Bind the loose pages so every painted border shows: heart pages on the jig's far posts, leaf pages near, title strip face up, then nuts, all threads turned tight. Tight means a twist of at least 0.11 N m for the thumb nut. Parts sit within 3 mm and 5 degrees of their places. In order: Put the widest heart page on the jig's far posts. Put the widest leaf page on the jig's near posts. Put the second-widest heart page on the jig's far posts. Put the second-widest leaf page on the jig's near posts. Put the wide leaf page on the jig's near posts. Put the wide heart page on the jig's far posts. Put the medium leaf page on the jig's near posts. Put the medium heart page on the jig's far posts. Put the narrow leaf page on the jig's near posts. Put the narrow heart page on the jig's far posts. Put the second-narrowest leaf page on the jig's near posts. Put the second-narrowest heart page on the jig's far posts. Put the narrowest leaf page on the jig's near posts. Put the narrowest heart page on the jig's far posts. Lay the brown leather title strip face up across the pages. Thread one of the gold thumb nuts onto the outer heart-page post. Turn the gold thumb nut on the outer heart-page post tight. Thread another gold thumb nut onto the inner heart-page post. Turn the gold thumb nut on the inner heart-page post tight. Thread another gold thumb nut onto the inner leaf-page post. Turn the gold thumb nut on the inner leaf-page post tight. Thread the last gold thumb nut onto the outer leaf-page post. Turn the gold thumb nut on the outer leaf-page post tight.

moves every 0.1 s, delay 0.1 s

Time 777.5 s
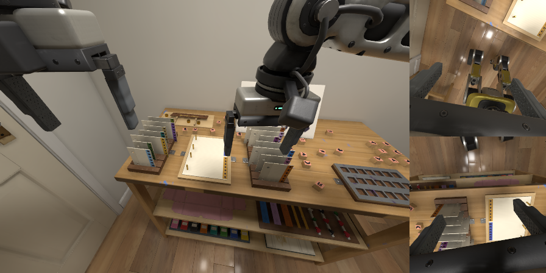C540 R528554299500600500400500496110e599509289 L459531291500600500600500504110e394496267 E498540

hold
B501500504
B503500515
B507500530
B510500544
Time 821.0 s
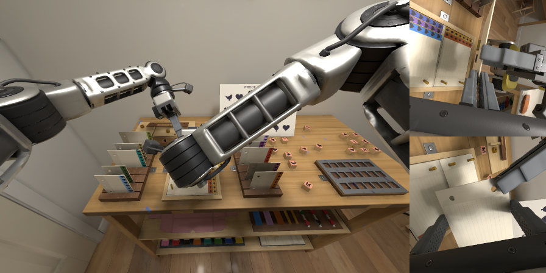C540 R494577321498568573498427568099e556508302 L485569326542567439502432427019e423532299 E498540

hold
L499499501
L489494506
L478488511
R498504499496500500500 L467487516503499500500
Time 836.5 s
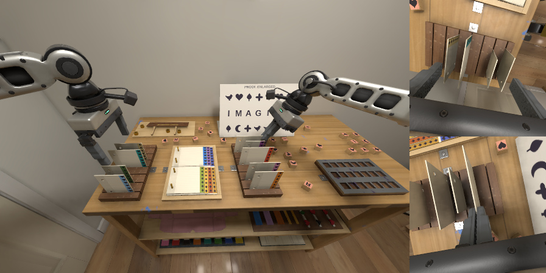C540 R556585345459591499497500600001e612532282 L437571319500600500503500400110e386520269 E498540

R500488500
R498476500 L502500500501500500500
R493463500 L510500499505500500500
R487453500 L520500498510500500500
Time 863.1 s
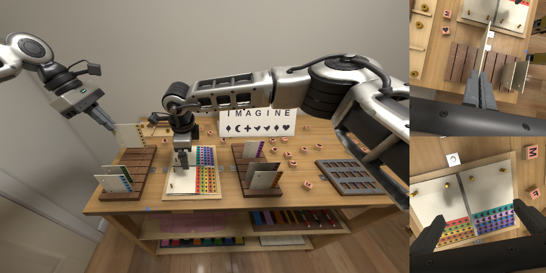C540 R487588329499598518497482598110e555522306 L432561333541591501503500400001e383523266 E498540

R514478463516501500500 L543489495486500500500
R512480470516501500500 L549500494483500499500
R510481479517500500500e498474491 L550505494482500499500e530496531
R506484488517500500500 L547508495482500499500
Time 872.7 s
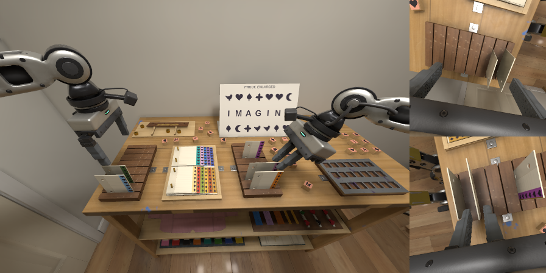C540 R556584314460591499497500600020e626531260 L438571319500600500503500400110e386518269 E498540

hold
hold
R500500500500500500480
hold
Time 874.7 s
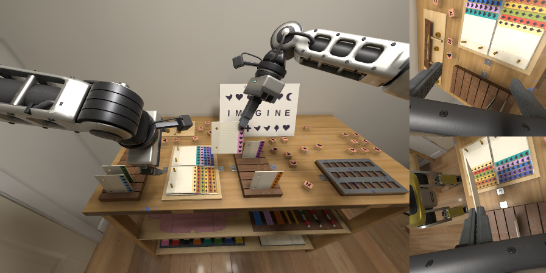C540 R525558328460585464497538593001e598519293 L473571316498584554502554416110e401511283 E498540

R463517507482500500500 L536497495517500500500e550493525
R459518498483501500500 L529499496513500500500
R455518492485501500500 L521499497509500500500
R461515490489500500500 L511499499505500500500
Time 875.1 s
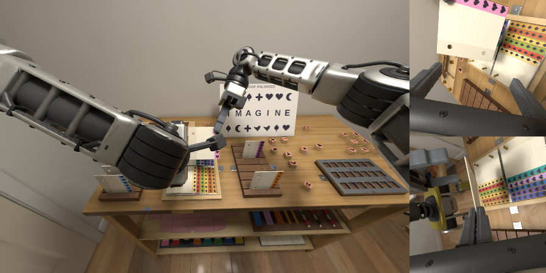C541 R507565330461572443498561579001e576526304 L487570314498570571502571430110e421508294 E498540

R472510491494500500500
R486505495497500500500 L500500500
hold
hold
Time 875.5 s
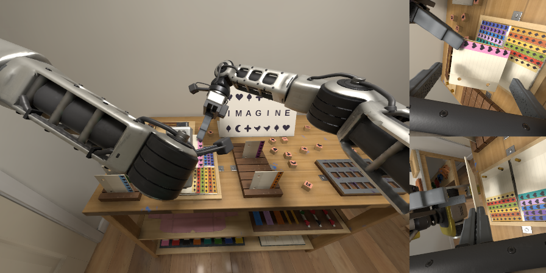C540 R497569327462567436498568573001e565531306 L489570314498568573502573432110e426508295 E498540

hold
L500504504
L499508509
L499512513
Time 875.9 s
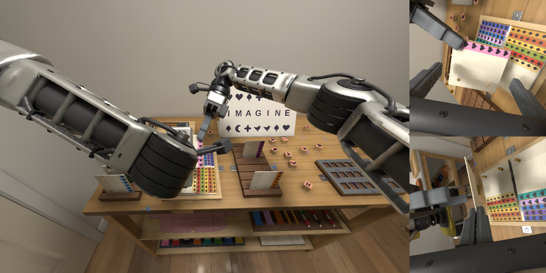C540 R497569327461567436498568573001e565531306 L489571315498568573502573432110e426508295 E498540

L500513514
L500511512
L500508508
L500504504
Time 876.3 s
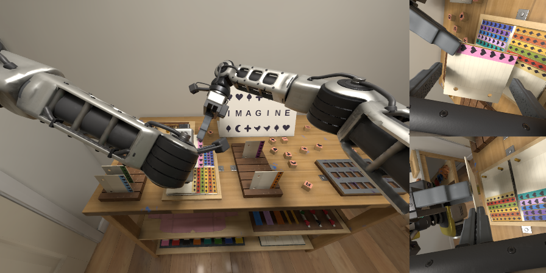C540 R497569327461567436498568573001e565531306 L489576320498569573502573432110e425512296 E498540

L500501501
hold
L500500500500500500484
hold
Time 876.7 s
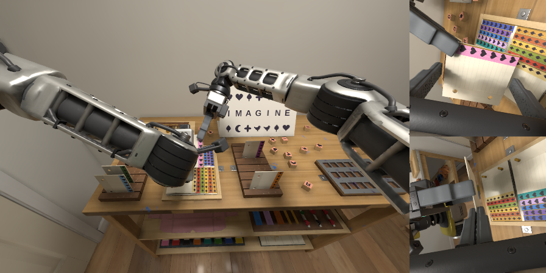C540 R497569327461567436498568573001e565531306 L489577321498568573502573432108e424513296 E498540

hold
hold
R500500500500500500519
hold
hold
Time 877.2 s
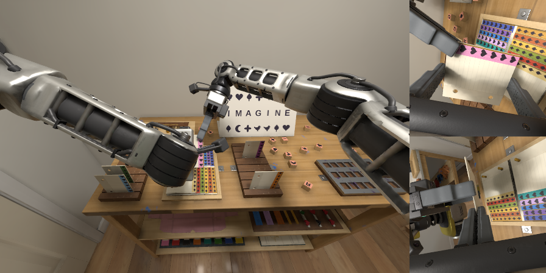C540 R497569327461567436498568573018e565531306 L489577321498568573502573432099e424513296 E498540

hold
R501499501
R510494506
R521488511501500500500 L500500500499500500500
R533486510504501500500e522487497 L499503504496500500500
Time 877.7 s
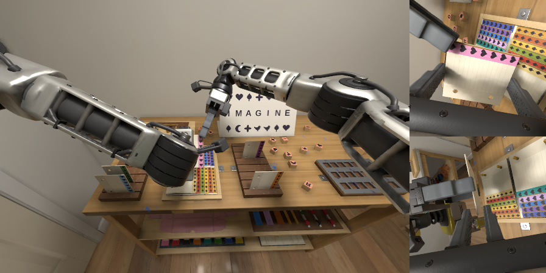C540 R500567328461567437498568573020e565530306 L489577321498569573502573431099e425513296 E498540

R539489505507500500500e536485491 L498507508492500500500
R538498494512500501500 L496511510487500500500
R534506483515500500500 L496513512485500499500
R532509478517500500500 L496513513484500499500
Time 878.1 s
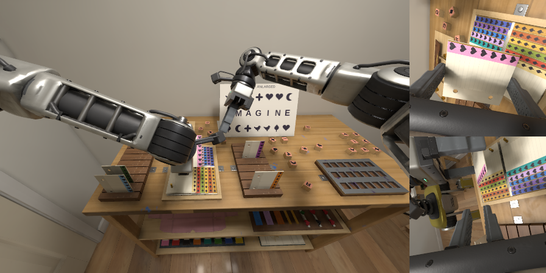C541 R516565328461575447498557582020e580525302 L487580325498579562502562421099e421514295 E498540

R532509477518499501500 L495512513484500500500
R533510476518499501500 L495512514484500500500e498504500
R533509477517500500500 L496513514484500499500
R532509477517500500500 L496512513484500499500
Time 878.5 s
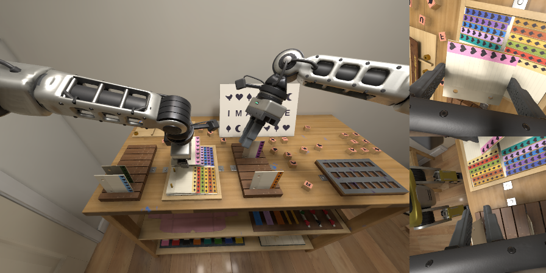C540 R531569318460586470497532595020e604524289 L485586331498591540502540409099e418517295 E498540

R532509477517499500500 L496512513484500499500
R534510477517499500500 L496512513484500500500
R536511479516500500500 L495512513484500500500
R532512487510500500500 L496513512485500499500
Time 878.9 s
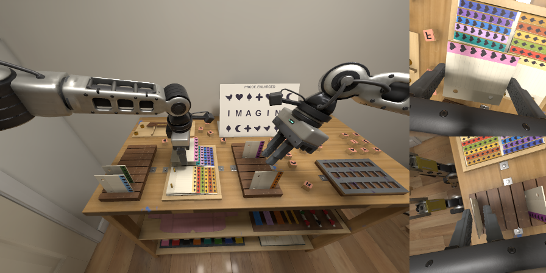C540 R546573308460591494497506600020e622526269 L484591337499599516503516401099e420522297 E498540

R525512495 L497515510487500500500
R514508499500499500500 L497514507492500500500
L499510502
hold
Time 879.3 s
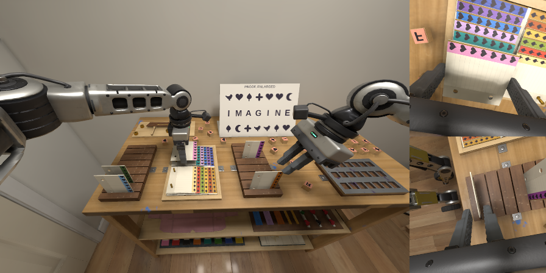C541 R555577306459591499497499600020e628530255 L482597340500600500503500400099e424528299 E498540

L500502500
hold
L500500500
R500501500
R500505500 L500502500
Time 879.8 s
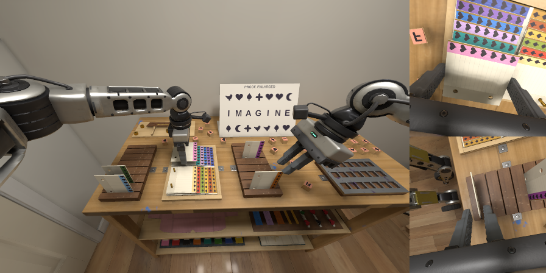C540 R555577306459591499497500600020e628530256 L482598340500600500503500400099e425529299 E498540

R500510500 L500505500
R500514500 L499509500499501500500
R500515500 L500511500499501500511
R500512498 L500508500500500500500
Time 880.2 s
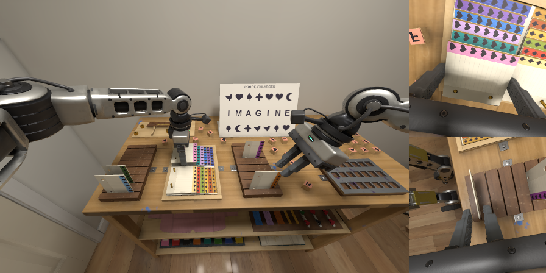C540 R555581306460591499497500600020e628531256 L482600340500600500502500400099e425530299 E498540

R500507496
R500503497
hold
hold
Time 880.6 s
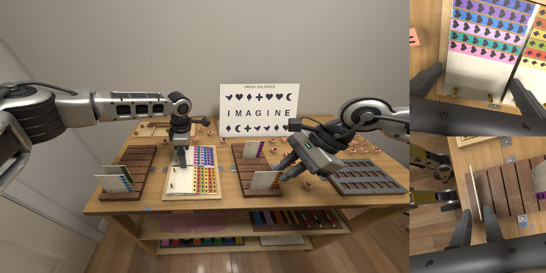C540 R554584305459591499497500600020e628531255 L482602340500600500502500400110e425531299 E498540

R500500500500500500480
hold
hold
hold
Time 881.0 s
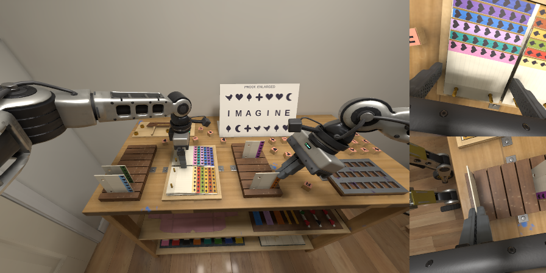C540 R554585305460591499497500600001e628531255 L482602340500600500502500400110e425531299 E498540

R500499500 L500499500
R500490500 L500490500e499491499
R499478500 L501480498501500500500
R495465500 L502474488505500500500
R488455500e496485510 L503472476510500500500
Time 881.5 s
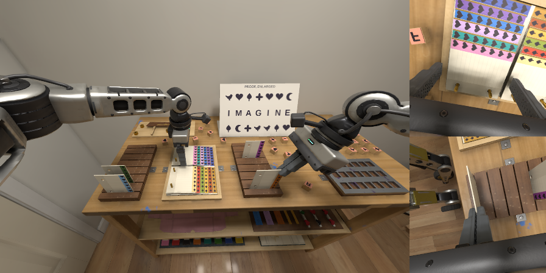C541 R554580305460591499497500600001e628530255 L482598340500600500502500400110e424528299 E498540

R485451500 L504474468514500500500
R484453501499500500500 L505477463516500501500
R477468511494500500500 L505478462517500501500
R470485524489500500500 L505477463517500500500
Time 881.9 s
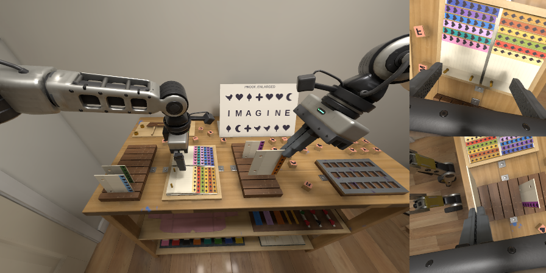C540 R549560305460591499497500600001e625524261 L484586327499598520502520402110e417518295 E498540

R466497532486500500500 L504480471516500500500e503477494
R467503535485501500500 L504483479516500501500e508479497
R467505535485501500500 L503485487516500501500
R466507533485500499500 L502486495516500500500
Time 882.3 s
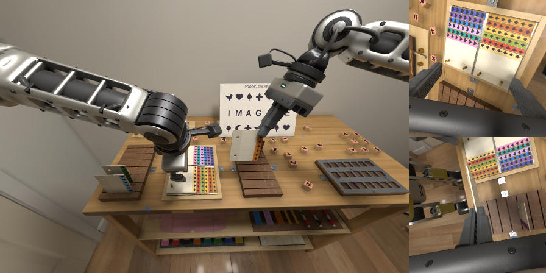C540 R535556318460589481497520598001e611519282 L486577314499589545502545411110e417508292 E498540

R465509527484500499500 L500488500516500500500
R465512521483500500500e449506531 L500489503516499501500
R465515513483500500500 L501491504514499501500
R463517505484500500500 L501494503510500500500
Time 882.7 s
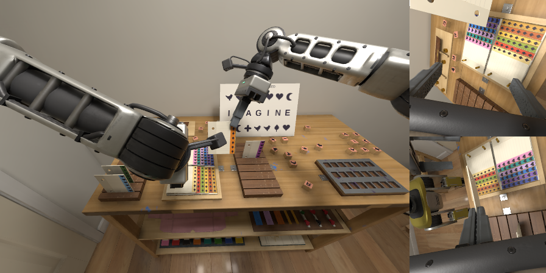C540 R519559330461582458497544590001e589521299 L486571313498575566502566425110e422504293 E498540

R459518497485501500500 L500497501505500500500
R456516491487501499500
R463513489491500499500
R473509491494500500500
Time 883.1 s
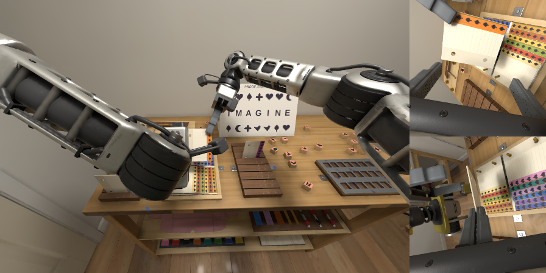C540 R502567329461570440498564577001e568528306 L487570314498568573502573432110e425504293 E498540

R486505496
R495502499
hold
hold
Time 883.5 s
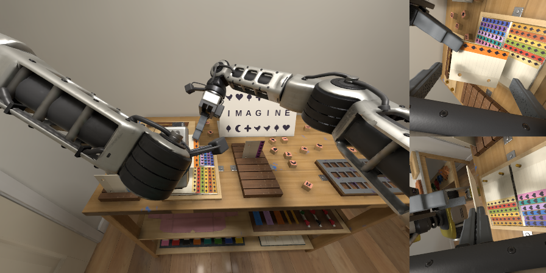C540 R494569326461567437498568573001e562530306 L487570314498569573502573432110e425504293 E498540

L499504505
L499508509501501500500
L499511512
L500513514
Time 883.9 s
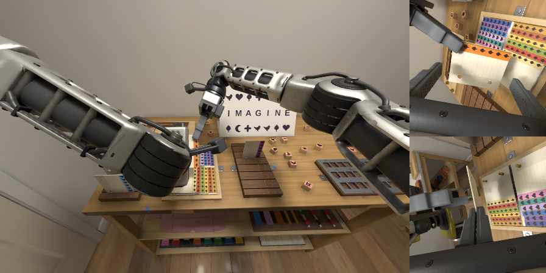C540 R494569326461567437498568573001e562530306 L486571316498568573502573432110e424505294 E498540

L500511513
L500508509
hold
L500501501
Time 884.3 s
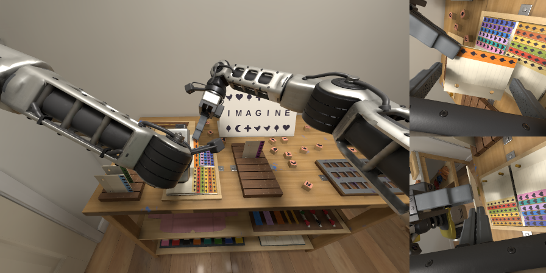C540 R494569326461567437498568573001e562530306 L486576321498568573502573432110e423508295 E498540

hold
L500500500500500500484
hold
hold
hold
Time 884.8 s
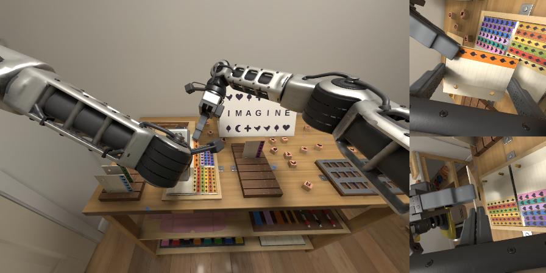C540 R494569327461567437498568573001e562530306 L486577321498568573502573432099e423509295 E498540

R500500500500500500519
hold
hold
hold
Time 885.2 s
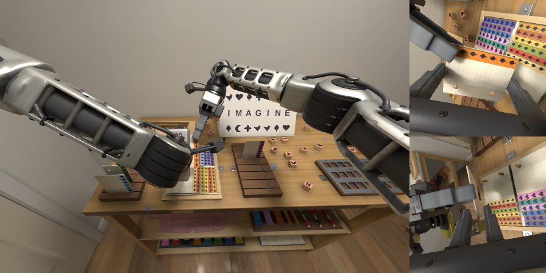C540 R494569327461567437498568573020e562530306 L486576321498568573502573432099e423509295 E498540

R506496503
R516490509
R526487513502500499500 L499502500498500500500
R532488512506499497500 L499506498494500500500
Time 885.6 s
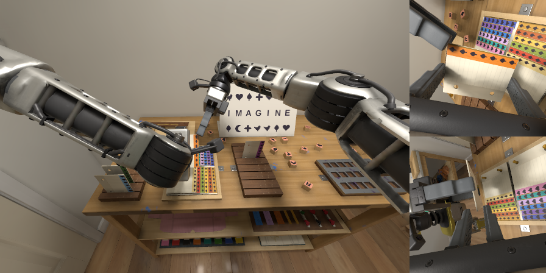C540 R499566329461568437498568574020e563530306 L486577321498568573501573432099e423509295 E498540

R531492506510498495500 L498509497489500500500
R525500497513497493500 L496512496485500500500e490501496
R520506492515496492540e528482491 L496513495484500499500e489502496
R518507491516496492540 L496513495484500499500
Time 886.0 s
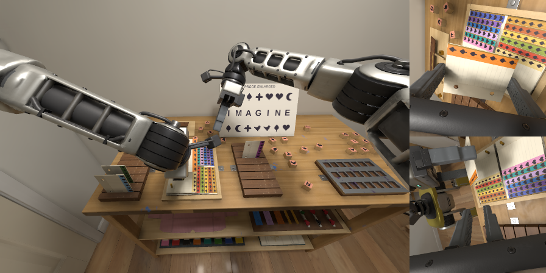C540 R511564330469580448501554584022e573524304 L485581320498580560502560420099e420509294 E498540

R517507491516497492540 L496513495483500500500
R517507492516497492540 L496513494483500500500
R517506492516496492533 L496512494483500499500
R517506492516496491500 L497512494484500499500
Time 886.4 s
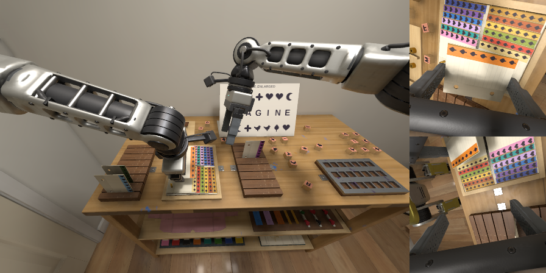C540 R519568326482593469501532595110e584517300 L483586317499593537502537407099e416512293 E498540

R517506492515497491500 L496512495484500500500
R517505492515497492500 L496512495483500500500
R515504493514497493500 L496513494484499500500
R511503494511498495500 L496514494485499500500
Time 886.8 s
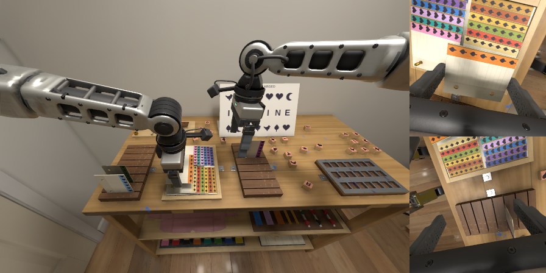C540 R526570323496600492499508600110e592512295 L482592315500599513502513401099e414517293 E498540

R507502496506499497500 L497514496489500500500e502509503
R503501499 L499512499e502505502
L500508500e501503501
L500503500500500500500
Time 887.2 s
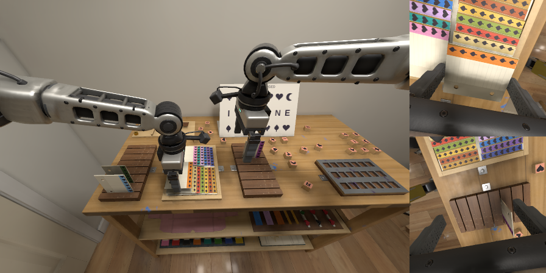C540 R529571322499600500498500600110e595510293 L481598314500600500503500400099e415521294 E498540

L500500500
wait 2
L500501500
R500500500501500500500 L500503500
L500505500500500499500
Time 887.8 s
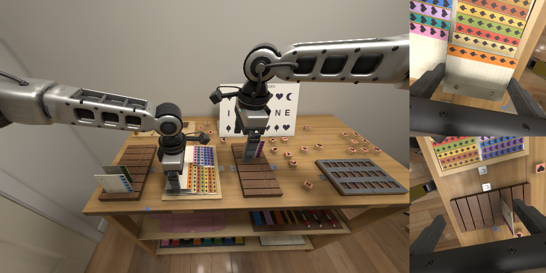C540 R529571322499600500497500600110e595510293 L481598314500600500503500400099e415521295 E498540

L500506500
L500508500
L500509500500500500511
L500506500
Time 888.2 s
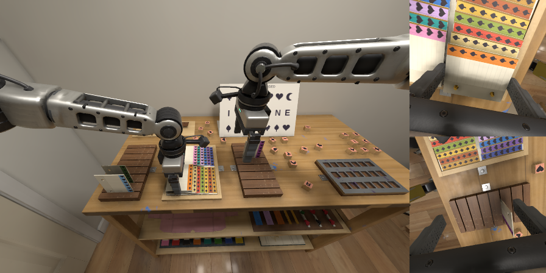C540 R529571322499600500497500600110e595510293 L481601314501600500503500400099e415523295 E498540

hold
hold
L500499500
L500489500
L500477500
